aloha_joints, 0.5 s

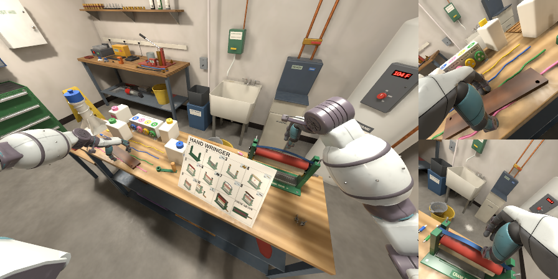R joints 45 41 -23 123 27 -103 49, 643 -272 286, 3 0 -100, 96 -27 3, 26, tips 21 35 153, 33 81 155, 9 81 154. L joints 72 73 -91 64 135 -33 -63, 643 686 20, 1 -1 -100, -91 42 -1, 74, tips 21 -11 153, 34 -105 155, 9 -105 155. Torso joints 544. Base. Camera 142 13 727, 71 12 -69, 16 -99 0
[1.251, 1.268, -1.583, 1.125, 2.357, -0.574, -1.101, 0.62, 0.021, -0.011, 0.153, 0.034, -0.105, 0.155, 0.009, -0.105, 0.155, 0.784, 0.718, -0.403, 2.155, 0.475, -1.799, 0.853, 0.22, 0.021, 0.035, 0.153, 0.033, 0.081, 0.155, 0.009, 0.081, 0.154, 0.544, 0.000, 0.000, 0.000]

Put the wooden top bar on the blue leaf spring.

[1.251, 1.272, -1.580, 1.129, 2.358, -0.574, -1.103, 0.54, 0.021, -0.016, 0.153, 0.034, -0.100, 0.155, 0.009, -0.100, 0.155, 0.785, 0.718, -0.402, 2.156, 0.475, -1.800, 0.853, 0.22, 0.022, 0.035, 0.153, 0.033, 0.081, 0.155, 0.009, 0.081, 0.154, 0.544, 0.000, 0.000, 0.000]
